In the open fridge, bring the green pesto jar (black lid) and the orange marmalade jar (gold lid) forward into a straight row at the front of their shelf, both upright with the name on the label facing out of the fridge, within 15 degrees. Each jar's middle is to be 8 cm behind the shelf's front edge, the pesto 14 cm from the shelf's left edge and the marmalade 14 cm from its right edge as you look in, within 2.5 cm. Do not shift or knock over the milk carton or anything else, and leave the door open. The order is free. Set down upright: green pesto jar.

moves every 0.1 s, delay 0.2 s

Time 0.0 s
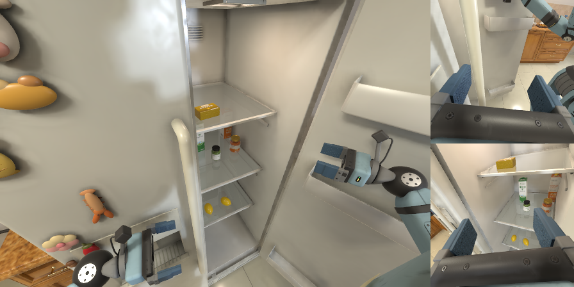C537 R579583347421507560560500580094e626623229 L476615298595507531530510405094e406642191

hold
R500501499502500499500 L500500499
R499502497506500498500 L500500498
R497502495511501496500 L499500495
R495503494515501495500 L499500493
R493503495518502493500 L499500491
R492504496521503491500 L500500490
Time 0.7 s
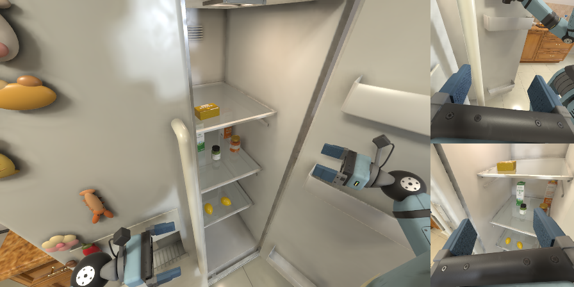C537 R578584345421503562561487578094e622625227 L475615296595507531530510405094e406642190

R490504497523504490500 L500500490
R488504499524505489500 L499500490
R487503502523506488500 L499500490
R487503505522507487500 L499500491
R487503508522508486500 L499500493
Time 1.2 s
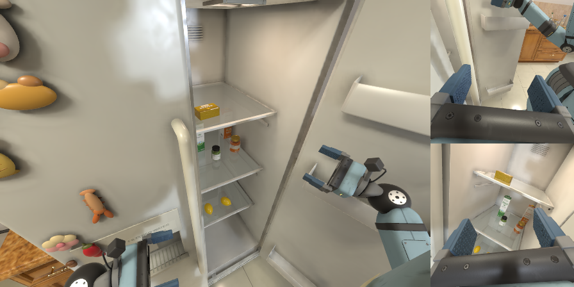C537 R573586344426490566560446559094e604634223 L475615291595507531530510405094e405642185

R486502509521509485500 L500500495
R485501511520510484500
R485501513519511483500 L500500499
R485502516518512481500e477508510
R485501517516512480500e480507512
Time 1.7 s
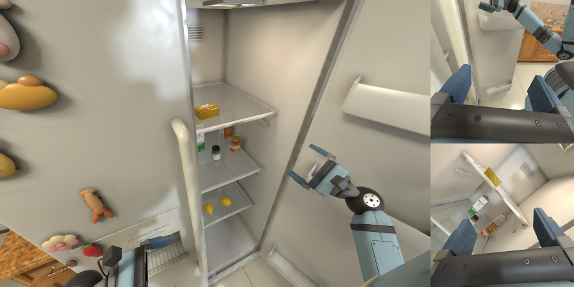C537 R565587349433482573545413520094e587640226 L475615288595507531530510405094e404641181

R485501518514512480500
R485501519512511479500
R486501521510511477500
R487502522509511476500e489505521
R487503521507510476500e486505522
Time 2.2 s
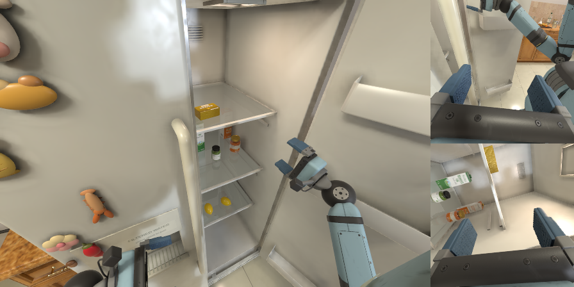C537 R556588359444485582507401487094e578644233 L475615288595507531530510405094e404641181

R486503521505509475500e487505524
R488503520503507474500e489504526
R489503519501506473500
R490504518500505473500
R491505517498503473500
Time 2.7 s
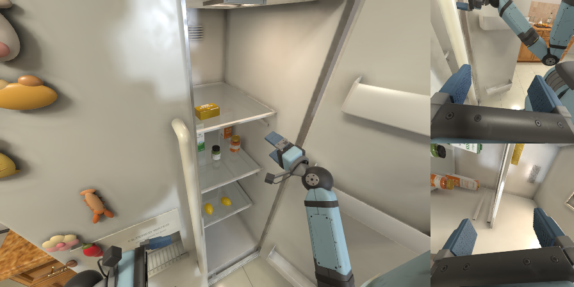C537 R550589370454499589462410479094e572646246 L475615288595507531530510405094e404641181

R492506515497501472500
R493506513496499473500
R495506510494497473500
R496506508493496473500
R497506506492494474500
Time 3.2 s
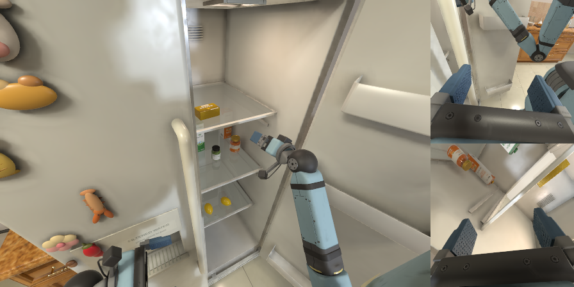C537 R545593380465527590418446484094e575646262 L475615288595507531530510405094e404641181

R498505503491492475500
R499504501492492477500
R500503500492492480500
R500502499493492484500
R500501499494493488500
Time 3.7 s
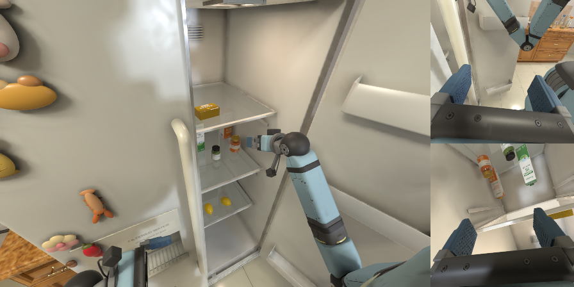C537 R543596382474555579404487477094e591641281 L475615288595507531530510405094e404641181

R500501499496496493500
hold
hold
hold
R500502500 L500502500
R500505500e499506499 L500505500e501505500
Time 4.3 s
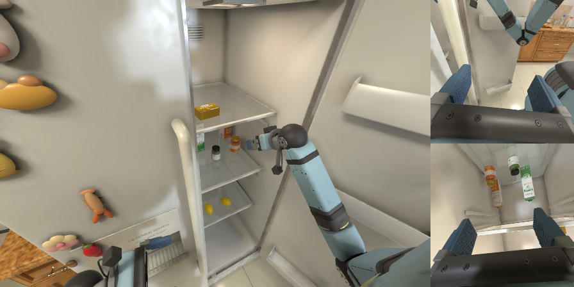C537 R544596381477564573405500470094e597636290 L475615288595507531530510405094e404641181

R500510500e499511500 L500510500e501511500
R500514500e499516501 L500515500e500516500
R500519500e500519500 L500519500e500519500
R500523500e500521498 L500523500e500521499
R500525500e501522496 L500525500e501520499
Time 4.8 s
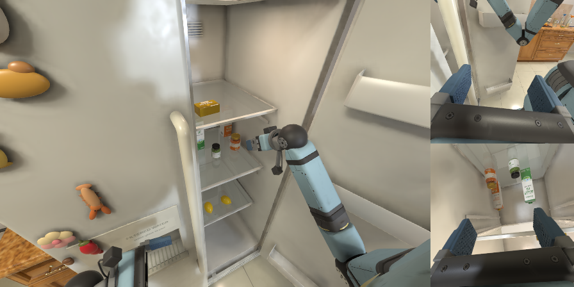C537 R544596381477564573405500470094e597635290 L475616288595507531530510405094e404640181

R500524500e501521497 L500524500e501520499
R500521500e500520499 L500520500e500520500
R500520500e500520500 L500519500e500520500
R500520500e500520500 L500520500e500520500
R500519500e500520501 L500519500e500520501
